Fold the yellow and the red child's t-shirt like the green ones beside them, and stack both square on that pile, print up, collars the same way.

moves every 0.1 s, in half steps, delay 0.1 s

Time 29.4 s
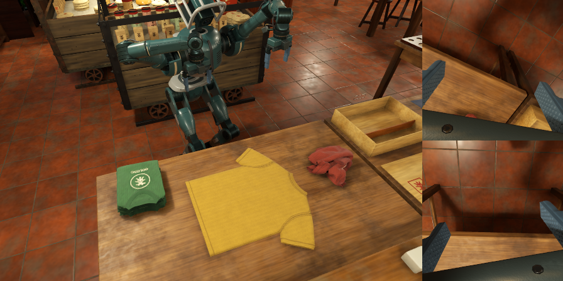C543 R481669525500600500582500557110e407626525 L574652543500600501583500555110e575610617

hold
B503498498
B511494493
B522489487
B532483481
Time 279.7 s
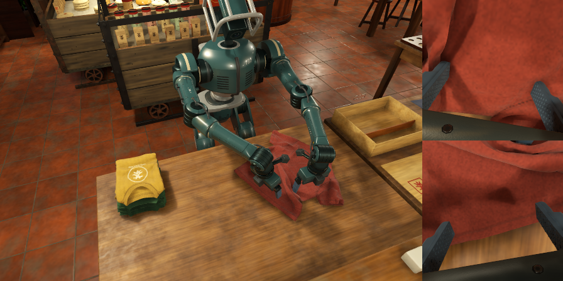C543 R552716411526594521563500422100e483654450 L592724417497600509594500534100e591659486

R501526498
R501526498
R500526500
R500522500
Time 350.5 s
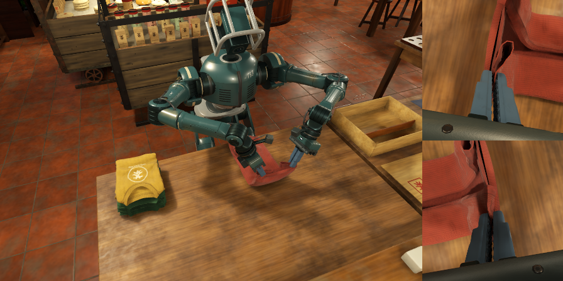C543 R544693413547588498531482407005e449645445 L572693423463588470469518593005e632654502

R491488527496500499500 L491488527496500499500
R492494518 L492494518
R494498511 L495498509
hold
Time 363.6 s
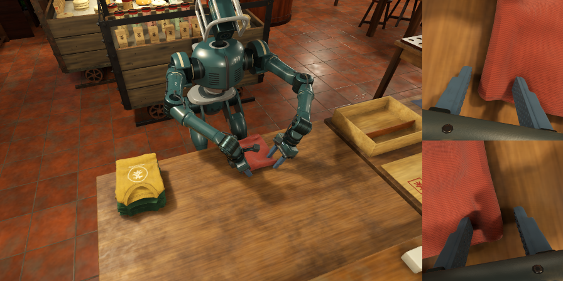C543 R535722441539589522532509406051e458663478 L562722451456590494468491594051e605669527

hold
R500504500
R500506500
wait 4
R501504498499500502496 L501502498500500500496
hold
R500502500 L500502500
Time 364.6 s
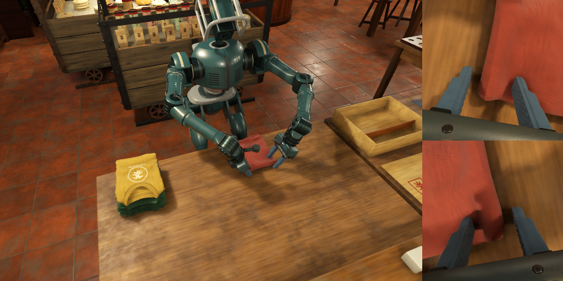C543 R535723441539590522532509406047e458663478 L562722451456590494469491594047e605669526

hold
R501504498498500499495 L500502500500500500495
R500502500
hold
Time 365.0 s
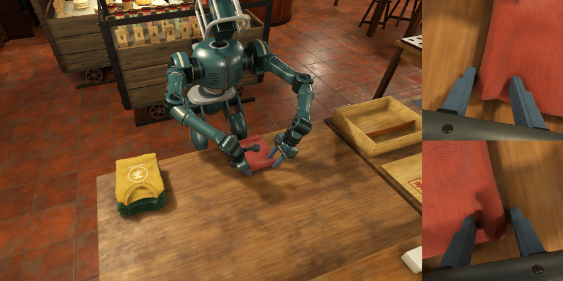C543 R535722441539590522532509406042e458662478 L562722451456590494469491594042e605669527

hold
R500504500500500500494 L500502500498500499495
hold
R499504502500500500494 L499502502500500500494
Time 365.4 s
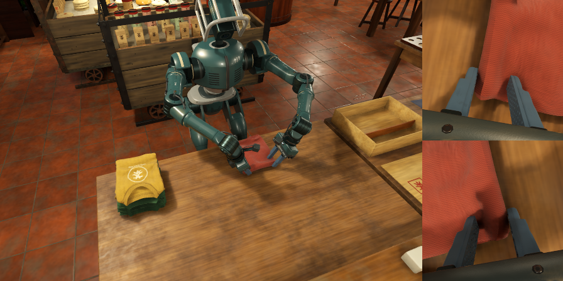C543 R535722441539589522532509406032e458662478 L562722451456589493468491595033e605669527

R499502502
R499502502500500500495 L499504502500500500494
R499504504e496494501 L499504504
R499504504498500499494e494490500 L499502504500500500494
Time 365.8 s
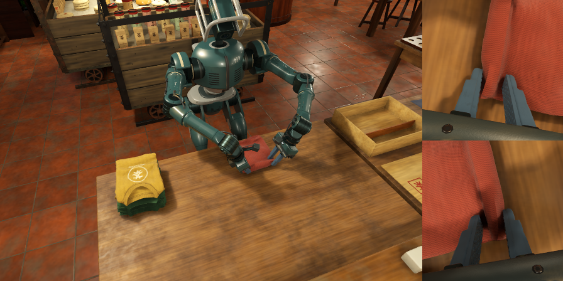C543 R535722442539589522532509406022e457662478 L562722452456589494468491594022e606669527

R499504504e494494500 L498502506
R497504503500500500494e494500500 L498504506501500498495
R496504505 L498504506
R496504505499502502494 L498502506500500500494
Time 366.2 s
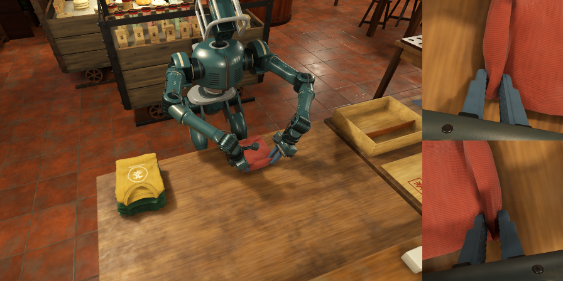C543 R534722443540589521532509406012e455661478 L561722453456590494468491594013e607669528

R497504508 L498502506
R497504508500500500496 L498504506500500500496
R497504508 L497504508
R497506509 L497504509500500500497
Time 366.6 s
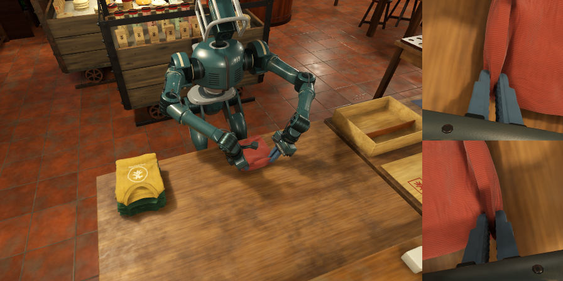C543 R534722444540589521531508405009e454660478 L561722454456589493468491594009e608669529

R497506509501500503497 L499502510
R497506509
R498506506502498501497 L499504504
hold
